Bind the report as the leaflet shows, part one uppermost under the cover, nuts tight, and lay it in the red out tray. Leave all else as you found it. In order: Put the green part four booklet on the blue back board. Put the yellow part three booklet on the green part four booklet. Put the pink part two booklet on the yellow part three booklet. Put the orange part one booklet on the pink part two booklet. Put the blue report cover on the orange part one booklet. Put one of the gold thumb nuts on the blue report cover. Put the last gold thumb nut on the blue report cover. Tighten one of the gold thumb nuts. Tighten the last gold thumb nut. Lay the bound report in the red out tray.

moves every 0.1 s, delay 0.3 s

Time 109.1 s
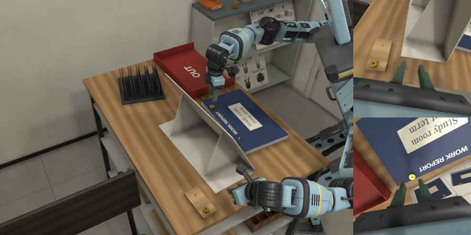C542 R541735544500600500523500403033e600679593 L547739426472574561590497544032e633722410

L468493484486498494500
L473494487488499495500
L481495491491499496500
L490496495494499498500
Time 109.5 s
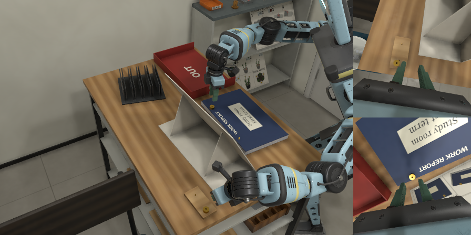C542 R541735544500600500523500403033e600679593 L532737418479587544588497548032e614711419

hold
hold
hold
hold
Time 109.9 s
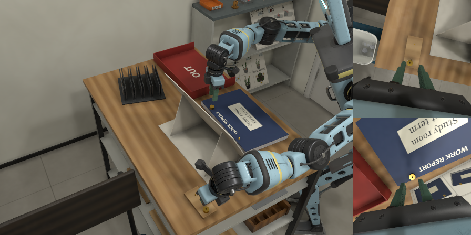C542 R541735544500600500523500403033e600679593 L524735413483593532587499549032e602697428

hold
R499500500 L499500501
hold
hold
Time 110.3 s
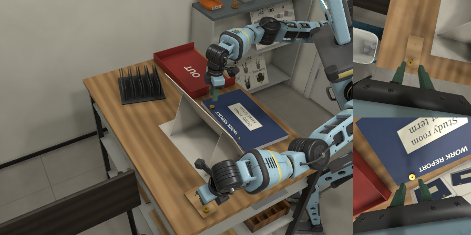C542 R541735544500600500523500403033e600679593 L524735413483594531587499550032e602698428

R500501500500499500500 L500501500
R500504500500497500500 L500508501500501500500
R500508500500494500500 L500516501
R499513500500490500500 L500526501500501500500
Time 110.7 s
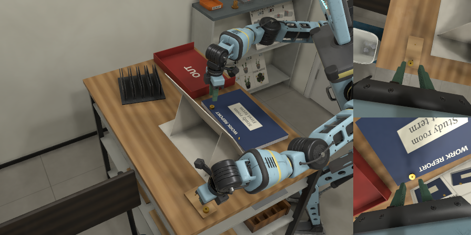C542 R541735544500600500523500403033e600679593 L524735414483594531587499550032e602697428

R499518500500487500500 L500531501500501500500
R500519500500490500500 L500530501
R500516500500494500500 L500523501
R500515500 L500515501
